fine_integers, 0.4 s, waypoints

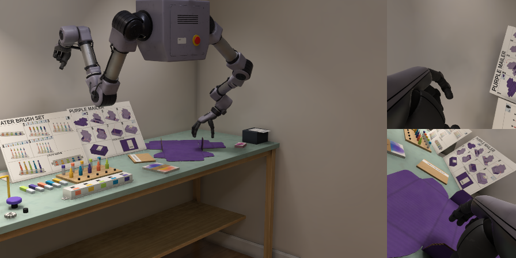R 285 -511 89, 4 6 -100, 65 75 7, 88, tips 15 -3 125, 25 98 126, 5 102 126, -16 102 122, -39 99 105. L 520 236 496, 37 12 -92, -78 58 -24, 26, tips 15 -18 108, 23 -75 110, 5 -44 75, -11 -40 66, -27 -38 60. Base. Camera -1648 1605 693, 68 -71 -19, -72 -69 0
28514,-51138,8864,10883,29222,1083,8815,1512,-290,12463,2521,9835,12560,500,10214,12558,-1568,10154,12163,-3915,9943,10462,52033,23646,49560,-12777,24317,-1002,2586,1498,-1835,10845,2344,-7482,10995,500,-4359,7465,-1128,-3996,6642,-2704,-3766,5994,0,0,0

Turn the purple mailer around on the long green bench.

28912,-51019,5165,10874,29218,1021,7511,1517,342,12446,2492,9124,12562,500,9582,12556,-1539,9335,12162,-3754,9163,10801,52044,23611,49558,-12776,24324,-1017,2611,1523,-1914,10817,2380,-7507,10993,500,-4405,7438,-1134,-3945,6605,-2705,-3764,6025,-1,-22,-3
